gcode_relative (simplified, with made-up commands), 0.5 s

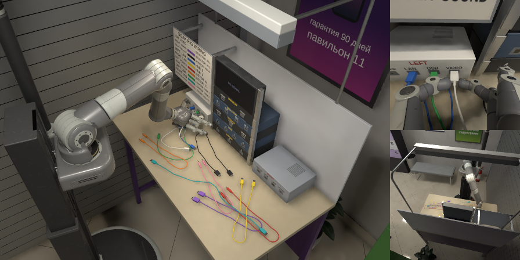R 673 376 45, 85 12 -51, 13 -99 -1, 12, tips 0 -20 158, 30 106 172, 0 16 160, -30 96 176. Camera 146 -994 1338, 25 68 -69, 94 -35 0

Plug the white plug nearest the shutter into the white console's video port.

G91 G1 X-14.5 Y-2.2 Z5.3 A0.0 B0.0 C0.0 S25.5
M100 (thumb) 0.0 -17.2 6.2
M100 (index) 0.0 15.5 -12.2
M100 (middle) 0.0 27.6 10.9
M100 (ring) 0.0 28.6 -18.5
